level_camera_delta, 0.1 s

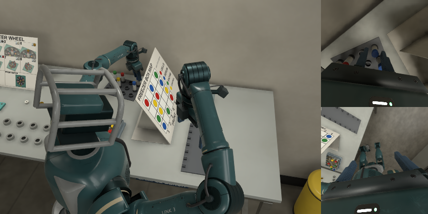R 78 676 625, 0 100 0, 47 0 -88, 110. L -151 1055 1397, 12 99 7, 52 0 -86, 36. Base. Camera 1122, -1 68 73, 100 2 0

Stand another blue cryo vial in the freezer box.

L500500500500500500477
